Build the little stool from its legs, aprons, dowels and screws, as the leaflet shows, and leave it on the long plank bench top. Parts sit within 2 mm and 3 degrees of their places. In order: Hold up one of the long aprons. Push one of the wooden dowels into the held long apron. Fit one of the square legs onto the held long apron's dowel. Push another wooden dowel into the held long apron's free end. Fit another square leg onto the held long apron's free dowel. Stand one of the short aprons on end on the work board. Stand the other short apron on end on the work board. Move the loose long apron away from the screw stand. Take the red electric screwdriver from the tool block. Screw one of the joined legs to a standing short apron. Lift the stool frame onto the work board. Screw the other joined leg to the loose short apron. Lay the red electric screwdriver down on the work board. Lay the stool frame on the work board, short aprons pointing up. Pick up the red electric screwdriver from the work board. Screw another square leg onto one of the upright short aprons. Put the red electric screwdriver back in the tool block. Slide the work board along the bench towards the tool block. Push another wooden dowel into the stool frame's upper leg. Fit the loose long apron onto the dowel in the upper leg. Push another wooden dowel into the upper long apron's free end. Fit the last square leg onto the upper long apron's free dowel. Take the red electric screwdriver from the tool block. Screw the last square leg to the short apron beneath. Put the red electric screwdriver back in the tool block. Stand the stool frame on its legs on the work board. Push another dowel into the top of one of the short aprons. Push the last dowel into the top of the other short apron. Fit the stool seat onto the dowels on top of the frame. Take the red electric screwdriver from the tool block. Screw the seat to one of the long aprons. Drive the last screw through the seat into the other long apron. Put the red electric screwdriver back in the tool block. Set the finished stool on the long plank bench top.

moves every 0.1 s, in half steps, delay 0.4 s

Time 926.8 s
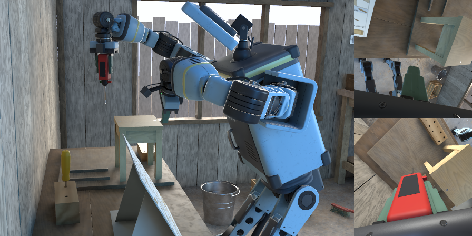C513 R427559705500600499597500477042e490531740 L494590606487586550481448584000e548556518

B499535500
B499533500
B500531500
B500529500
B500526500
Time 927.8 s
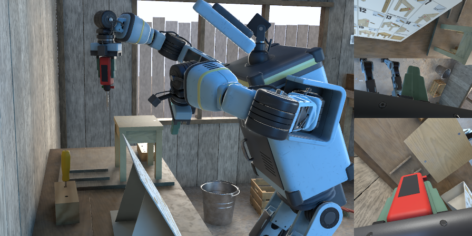C513 R435560668500600500597500477042e498531704 L502590569487586550481448583000e557556482

B500505500
B500502502
B500500509
B500500522
B500500537
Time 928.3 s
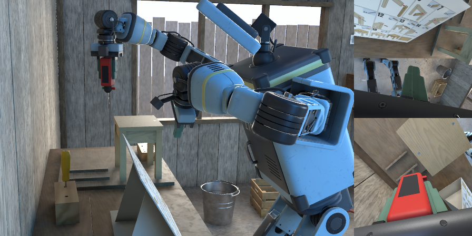C513 R437560660500600500597500477042e500531696 L504590561487585550481448583000e559556474

B500501551
B500501562
B500500569
B500500573
B500500573
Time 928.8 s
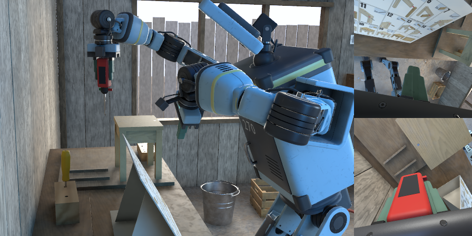C513 R435560650500600499598500483042e495531690 L507590556484586549476448582000e567556471

B500500570
B500500564
B500500555
B500500544
B500500530
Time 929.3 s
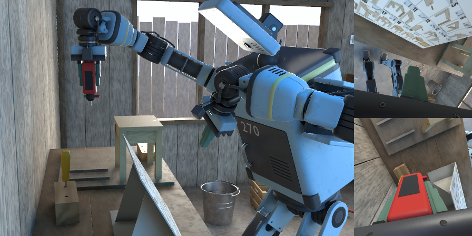C513 R430560608501600500600500508042e479531661 L524590534472586543456448574000e603556468

B500500514
hold
hold
R488532498 B500500500
R475570491
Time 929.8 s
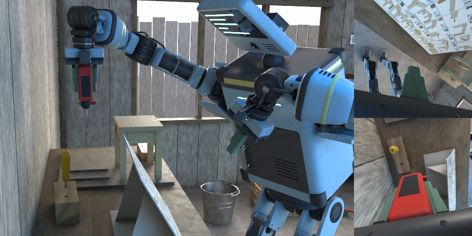C513 R434560576500600500596500527042e471531638 L540590522464585537443448564000e630556472

R462602489502498500500
R458612487
R456616488
R458614487
R462600489
